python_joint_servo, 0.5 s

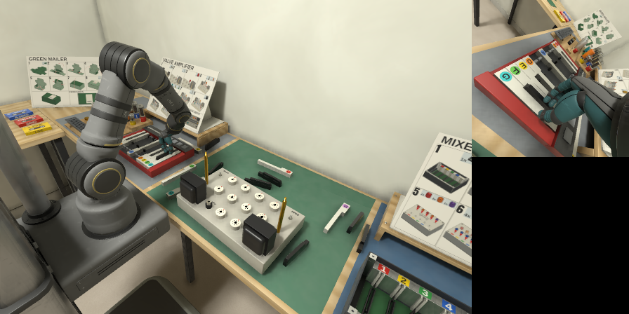R joints -1 24 19 116 38 39 -103, 393 197 64, 0 -10 -100, -1 100 -10, 17, tips 13 24 105, 18 53 105, 4 55 105. Torso joints 541. Base. Camera -87 -539 610, 65 51 -56, 64 -77 5
arm.servo_j([-0.013, 0.415, 0.323, 2.016, 0.664, 0.676, -1.800])
arm.gripper.move(0.017)
arm.move_thumb(0.013, 0.024, 0.105)
arm.move_index(0.018, 0.053, 0.105)
arm.move_middle(0.004, 0.055, 0.105)
torso.move(0.541)
base.move(0.000, 0.000, 0.000)

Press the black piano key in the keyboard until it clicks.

arm.servo_j([-0.017, 0.409, 0.322, 2.019, 0.659, 0.675, -1.792])
arm.gripper.move(0.023)
arm.move_thumb(0.013, 0.022, 0.105)
arm.move_index(0.018, 0.059, 0.106)
arm.move_middle(0.003, 0.056, 0.106)
